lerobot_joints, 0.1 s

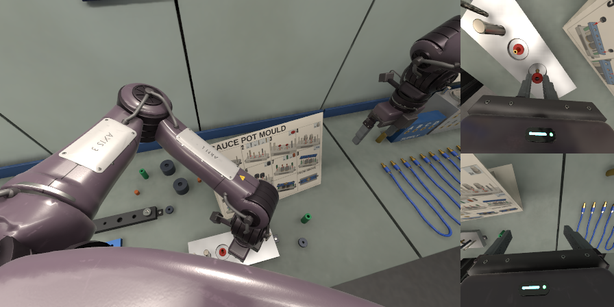R joints 116 33 -136 68 -70 31 93, 599 -331 1132, 0 0 -100, 48 -88 0, 110. L joints 80 7 -117 115 -68 -20 88, 253 0 934, 0 0 -100, 95 -31 0, 23. Torso joints 878. Base. Camera 128 14 1579, 57 13 -81, 21 -98 0
{"right_j1.pos": 116.4, "right_j2.pos": 32.9, "right_j3.pos": -135.6, "right_j4.pos": 67.5, "right_j5.pos": -69.9, "right_j6.pos": 31.5, "right_j7.pos": 93.0, "right_grip.pos": 100, "left_j1.pos": 80.4, "left_j2.pos": 6.8, "left_j3.pos": -116.5, "left_j4.pos": 114.9, "left_j5.pos": -68.5, "left_j6.pos": -20.3, "left_j7.pos": 88.3, "left_grip.pos": 20, "t1.pos": 877.8, "forward.pos": 0.0, "left.pos": 0.0, "turn_left.pos": 0.0}

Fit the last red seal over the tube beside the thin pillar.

{"right_j1.pos": 116.4, "right_j2.pos": 32.9, "right_j3.pos": -135.6, "right_j4.pos": 67.5, "right_j5.pos": -69.9, "right_j6.pos": 31.5, "right_j7.pos": 93.0, "right_grip.pos": 100, "left_j1.pos": 79.9, "left_j2.pos": 6.8, "left_j3.pos": -116.9, "left_j4.pos": 114.2, "left_j5.pos": -68.0, "left_j6.pos": -20.7, "left_j7.pos": 87.6, "left_grip.pos": 19, "t1.pos": 877.8, "forward.pos": -0.1, "left.pos": -0.1, "turn_left.pos": 0.0}
